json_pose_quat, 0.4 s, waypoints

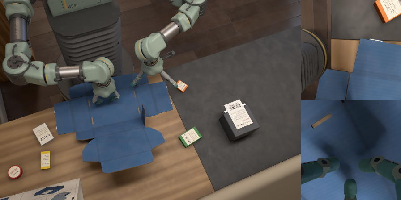R 500 -34 871, 0 0 -100, -38 92 0, 29, tips 0 -25 144, 18 10 143, -18 10 143. L 490 197 905, 0 21 -98, 85 52 12, 142, tips 0 109 127, 95 -55 129, -93 -53 132. Base. Camera 1010 -113 2024, -34 20 -92, 37 93 6
{"right": {"position": [0.500, -0.034, 0.871], "rotation": [0.001, -0.194, 0.981, 0.000], "gripper": 0.029, "thumb": [0.000, -0.025, 0.144], "index": [0.018, 0.010, 0.143], "middle": [-0.018, 0.010, 0.143]}, "left": {"position": [0.490, 0.197, 0.905], "rotation": [0.050, -0.480, -0.870, -0.094], "gripper": 0.142, "thumb": [0.000, 0.109, 0.127], "index": [0.095, -0.055, 0.129], "middle": [-0.093, -0.053, 0.132]}, "base": [0.000, 0.000, 0.000]}

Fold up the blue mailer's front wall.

{"right": {"position": [0.515, -0.035, 0.873], "rotation": [0.000, -0.190, 0.982, 0.000], "gripper": 0.068, "thumb": [0.000, -0.041, 0.146], "index": [0.036, 0.021, 0.146], "middle": [-0.037, 0.021, 0.146]}, "left": {"position": [0.459, 0.202, 0.902], "rotation": [0.057, -0.450, -0.887, -0.088], "index": [0.096, -0.055, 0.128], "middle": [-0.096, -0.055, 0.128]}}
